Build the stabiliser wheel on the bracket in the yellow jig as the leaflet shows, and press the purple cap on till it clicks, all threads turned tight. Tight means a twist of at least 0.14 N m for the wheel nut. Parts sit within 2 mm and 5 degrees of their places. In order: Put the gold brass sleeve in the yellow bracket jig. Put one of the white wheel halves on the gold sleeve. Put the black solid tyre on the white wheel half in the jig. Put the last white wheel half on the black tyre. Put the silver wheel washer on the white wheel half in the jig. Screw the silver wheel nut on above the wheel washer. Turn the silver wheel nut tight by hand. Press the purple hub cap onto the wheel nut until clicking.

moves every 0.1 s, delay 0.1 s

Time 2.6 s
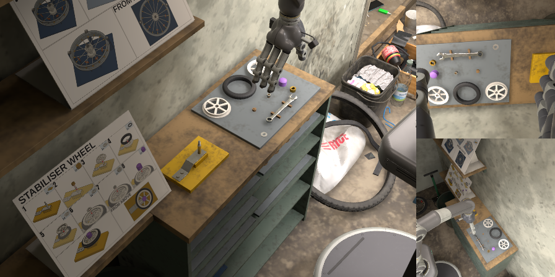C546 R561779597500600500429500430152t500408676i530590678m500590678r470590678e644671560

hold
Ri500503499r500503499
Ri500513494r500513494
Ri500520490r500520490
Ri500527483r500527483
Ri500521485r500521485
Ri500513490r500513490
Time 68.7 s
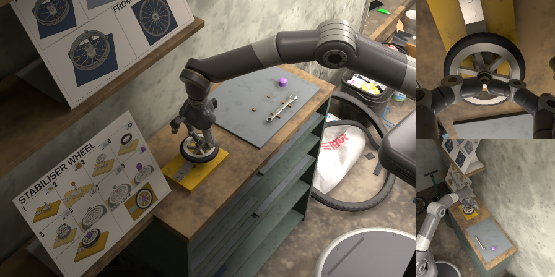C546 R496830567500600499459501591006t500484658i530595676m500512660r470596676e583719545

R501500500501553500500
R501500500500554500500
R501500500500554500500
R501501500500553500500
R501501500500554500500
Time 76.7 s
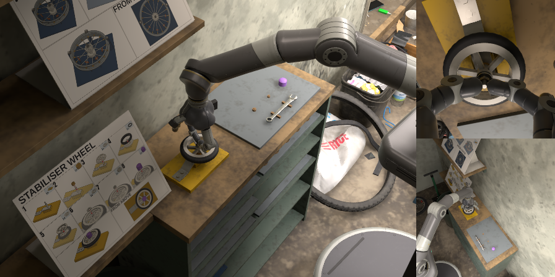C546 R496830567500600500465500594006t500483658i530598675m500512660r470595676e583719547

R500500500500554500500
R500500500500554500500
R500500500501554500500
R500500500501554500500
R500500500500553500500
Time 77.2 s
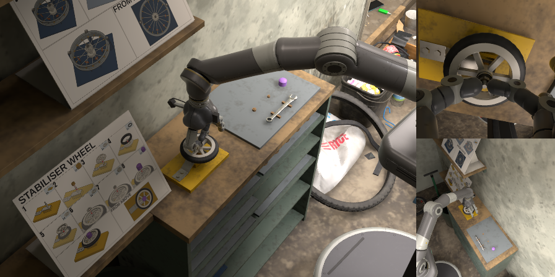C546 R496830567500600500555500584006t500483658i530595676m500512660r470595676e582720540

R500501500500553500500
R500501500500554500500
R500501500500554500500
R500500500500553500500e497512482
R500500500500543499500
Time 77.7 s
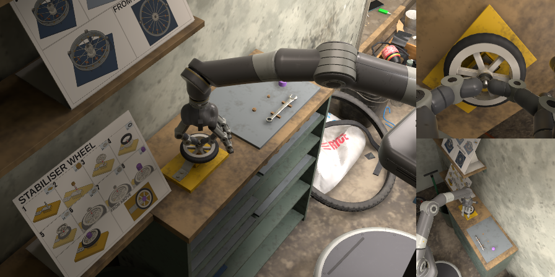C546 R496830566500600500599500485006t500484658i530595676m500512661r470595676e581725529

R500500500500522499500
hold
hold
R500500500500498500500m500493496
R500500500500498500500t500502499m500497499
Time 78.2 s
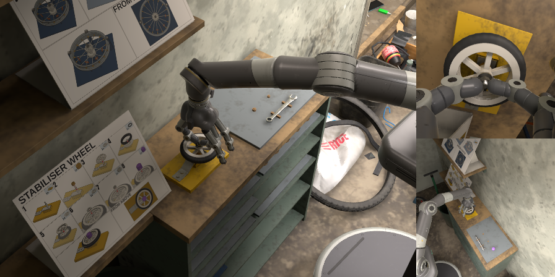C546 R496830566500600500590500457006t500484658i530595676m500512661r470595676e580727528

R500500500500497500500t500499500m500501500
R500500501500492500500t500498500m500502500
R500501501500474500500t500496500m500504500
R501501501500456500500
R501499501500447501500t500499500i500502499m500503500r500502499
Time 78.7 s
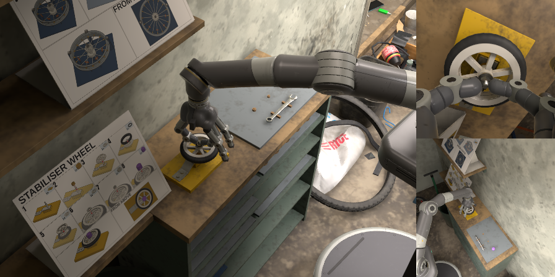C546 R496831566501600500599499485011t500481658i530595676m500515661r470595676e581725531

R500499501500446501500i500512494r500512494
R500500500500446500500i500520489r500517491
R500500501500446500500i500517490r500516490
R500500501500446500500i500514491r500516489
R500499500500447500500i500511492r500513490
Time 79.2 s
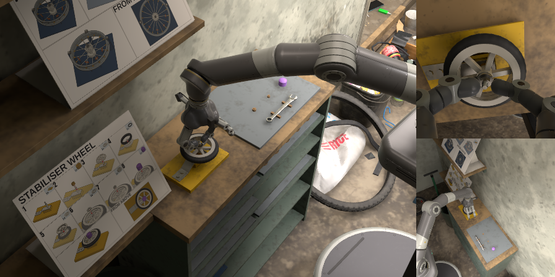C546 R496831567500600500562500578013t500481658i530614665m500517661r470612667e582721539

R499499500500447500500i500508493m500499499r500509492
R500500500500446499500i500505496r500505496
R500500500500446499500
R499499500499447500500r500501499
R499499500499447500500
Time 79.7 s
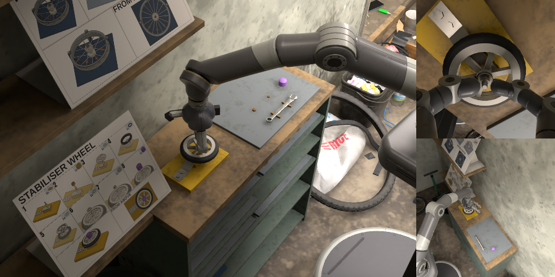C546 R496831567500600501464500593013t500481658i530625657m500517660r470625657e583719548

R500500500500446500500r500501499
R500500500500446500500r500505496
R500499499500447500500r500505496
R500500500500447500500r500502498
R500500500500447500500
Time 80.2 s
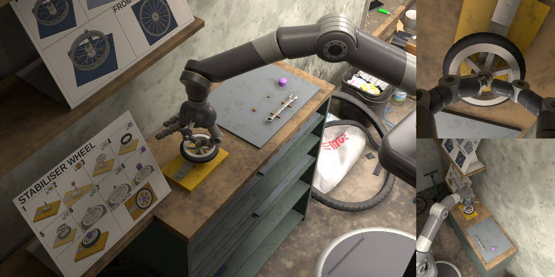C546 R496830566500600500401500517013t500481658i530625657m500516660r470626656e584718556

R500500500500448500500
R501500499500448500500
R501500499500449499500
R501500500500449499500
R500500500500449500500
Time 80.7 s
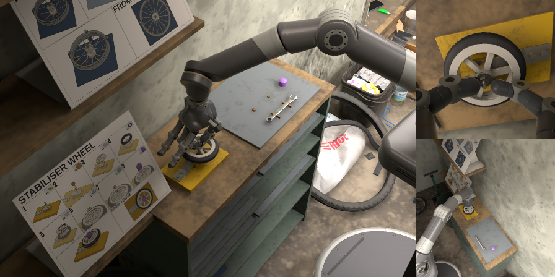C546 R496830566500600500433500426013t500481658i530625657m500516660r470623659e585720563

R501500500500449500500
R501500500500449500500
R501500500500449500500
R501500501500449500500
R501500500500449500500
